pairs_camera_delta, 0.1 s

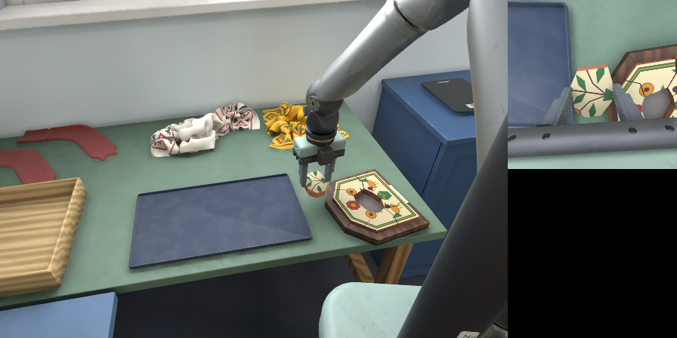R 153 23 862, 3 77 64, 96 -20 20, 55. Base. Camera 650, -3 -77 -63

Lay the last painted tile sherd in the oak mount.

position x=+56 y=+6 z=-10 rotation rx=-0.4 ry=-5.6 rz=-4.8 grip=-11
